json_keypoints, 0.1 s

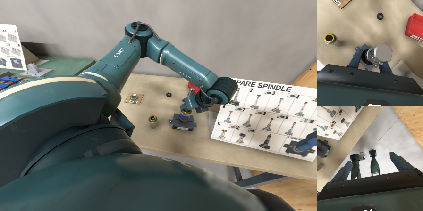R 387 -155 275, 0 0 -100, 0 -100 0, 110. L 421 212 147, 22 52 -83, 92 -39 0, 45. Base. Head 46 46. Camera 85 58 505, 48 50 -72, 72 -69 0
{"right": {"points": [387.1, -154.9, 394.7, 387.3, -89.7, 274.8, 387.2, -219.7, 274.6]}, "left": {"points": [395.0, 150.2, 246.7, 451.3, 199.4, 147.3, 391.1, 225.2, 147.6]}, "base": [0.0, 0.0, 0.000], "head": [0.804, 0.803]}

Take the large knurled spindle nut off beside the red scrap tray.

{"right": {"points": [387.2, -154.9, 394.5, 387.4, -89.6, 274.6, 387.2, -219.6, 274.3]}, "left": {"points": [412.0, 145.4, 248.9, 448.7, 208.2, 149.5, 393.4, 215.7, 149.5]}}
